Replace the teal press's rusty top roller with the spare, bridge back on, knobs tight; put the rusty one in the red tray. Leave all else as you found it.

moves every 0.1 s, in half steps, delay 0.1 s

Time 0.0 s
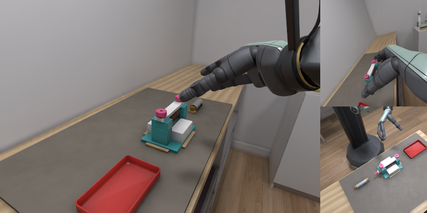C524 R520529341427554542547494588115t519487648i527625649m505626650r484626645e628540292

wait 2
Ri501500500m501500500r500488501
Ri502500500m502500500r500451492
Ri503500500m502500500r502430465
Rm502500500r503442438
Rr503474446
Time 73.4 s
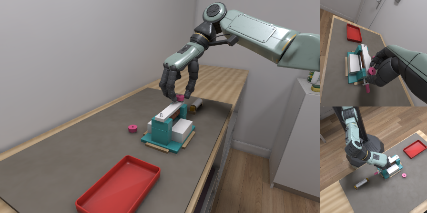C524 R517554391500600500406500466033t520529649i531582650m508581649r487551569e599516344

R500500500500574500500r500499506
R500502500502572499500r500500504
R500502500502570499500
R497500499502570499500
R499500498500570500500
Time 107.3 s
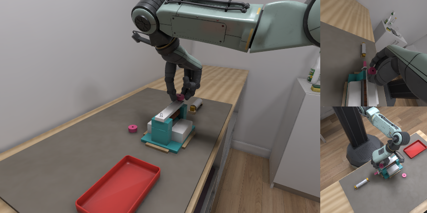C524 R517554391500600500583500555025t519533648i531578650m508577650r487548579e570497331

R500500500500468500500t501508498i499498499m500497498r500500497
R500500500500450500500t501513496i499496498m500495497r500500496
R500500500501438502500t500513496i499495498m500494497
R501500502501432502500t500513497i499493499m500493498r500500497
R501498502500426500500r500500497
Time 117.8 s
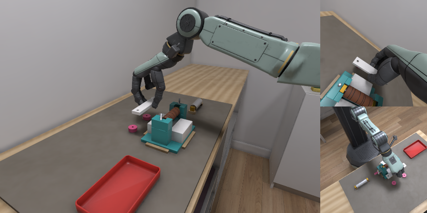C524 R490561388501600499411501546023t520535648i531577650m508577649r487552567e590517330

R469552519
R477542513501498502500
R488528507
hold
R500502500
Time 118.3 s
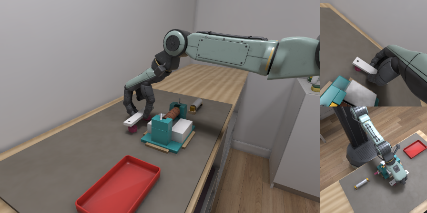C524 R484572391501600499410501544023t519535648i531577650m508577649r487552567e583510335

R500500500
R500502500501500502500
hold
hold
hold
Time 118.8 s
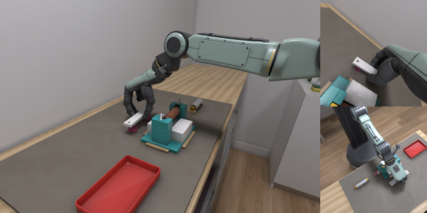C524 R483572392500600500410500544023t519535648i531577650m508577649r487552567e584510334

hold
R500498500
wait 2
R502500499
R502502499
R502506499499500498500
R500508500
R500510500
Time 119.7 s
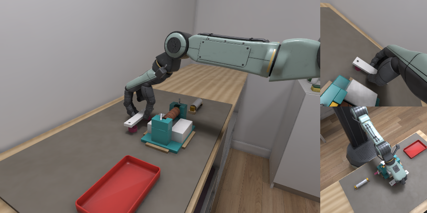C524 R484573391501600500410501544023t519535648i531577650m508577649r487552567e584510335

R500514500
R500514500
R500508500
R500504500
hold
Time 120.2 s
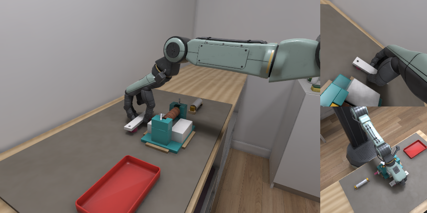C524 R484576392501600500410501544023t519535648i531577650m508577649r487552567e583510335

R500500500
hold
Rt501513497i499494498m500495498
Rt500504499i500498499m500498499
Rt500499500i500501500m500501500
hold
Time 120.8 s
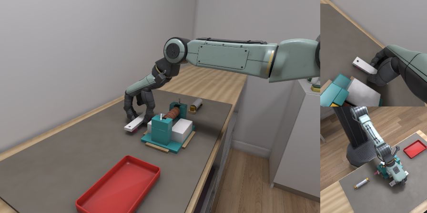C524 R484576392501600500410501544025t519534648i531578650m508578649r487552567e583510335

R500498500i500501500
R500486500t500499500i500501500m500501500
R502472499t500497500i500503500m500503500
R507454495502502504500t500493500i500507500m500507500r500498503
R514440492504502509500t500490500i500510500m500510500r500497507
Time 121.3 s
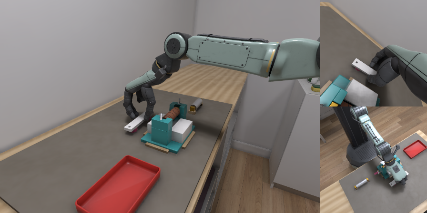C524 R484572391500600500410500544030t519531648i531580650m508581650r487552568e584510335

R521442487507500512500t500489500i500511500m500511500r500497508
R528452484511500517500t500493500r500499507
R537458479513502521500i500504500r500500505
R547462472511502521500
R561468464509502518500r500500502
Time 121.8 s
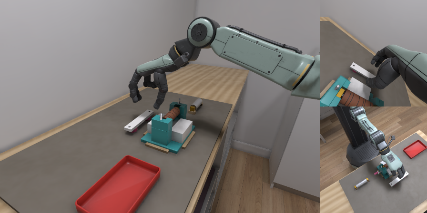C524 R492556387482598511413479545054t519520648i531593650m508593650r487549578e600526324

R572478460505502513500
R573500457501502508500
R569520461
R548528474500500500500
R524524486501500502500
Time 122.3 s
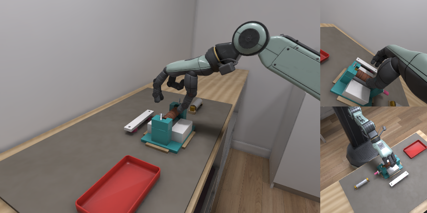C524 R509556377475596514415472545055t519519648i531593650m508593650r487549579e617536313

R510514494
R504506498
hold
hold
R496510502t500502500i500499500m500499500
R494522502t500505500i500495500m500495500
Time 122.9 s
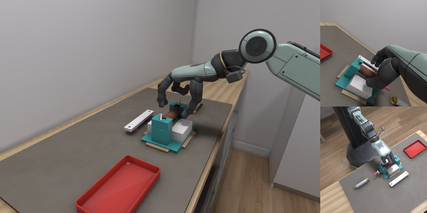C524 R511559376474596514416471545054t519520648i531593650m508593650r487549579e621537310

R493528505t500508500i500492500m500492500
R493528505t500510500i500490500m500490500
R493520503t500510500i500489500m500489500
R496514502t500510500i500489500m500489500
R498506501t500509500i500495500m500495500
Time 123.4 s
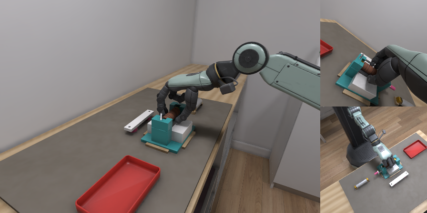C524 R509565377475596514416471545029t519531649i531580650m508580650r487549579e620537311

Rt500499500i499500500m500499500
Rt501507498i499496499m500496498r500500499
Rt502517495i499490497m499490496r500500496
R500502500t503526491i498486495m499487494
Ri498487496r500500496
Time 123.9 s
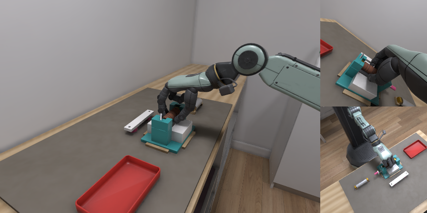C524 R509566377475596514416471545022t519535648i531576649m508576649r487549576e620537311

R500498500t503526491i498486496m499486495r500500497
R500494500r500500497
R500484500r500501497
R500472500r500501497
R500452500
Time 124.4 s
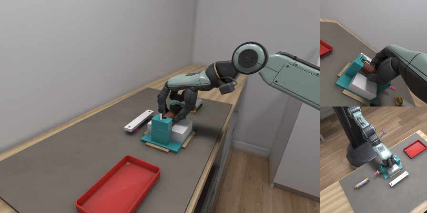C524 R509564377475596514416471545021t519535648i530576650m508576650r487550572e620537311

R499436498r500501497
R495420489
R489414474
R477430449500500504500t502526491r500501499
R466458425501500508500
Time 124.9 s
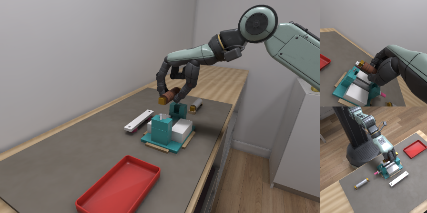C524 R507545373474595514416470545021t519535648i530576650m508575650r487551568e616536313

R461492414501500508500
R460516411500500511500
R461534414
R463542418
R462548423498498494500
